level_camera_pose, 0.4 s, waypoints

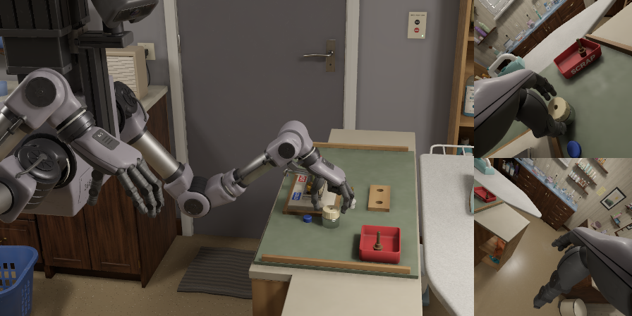R -211 510 1012, 0 100 0, 98 0 -21, 96, tips 15 -12 123, 26 105 124, 5 106 125, -16 106 122, -40 102 103. L 223 859 1629, 0 100 0, -97 0 22, 57, tips 15 -10 124, 24 -83 125, 5 -82 125, -12 -42 60, -27 -37 56. Base. Camera 927, -2 40 92, 100 4 0
R447628503500600500598500479096t500500500i500500500m500500500r500500500l500500500 L556715657500600500403500522057t500500500i500500500m500500500r500500500l500500500 B500500500

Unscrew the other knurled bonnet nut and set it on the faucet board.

L554700665501600500404501529057t501500500m500499500r500501505l500500503
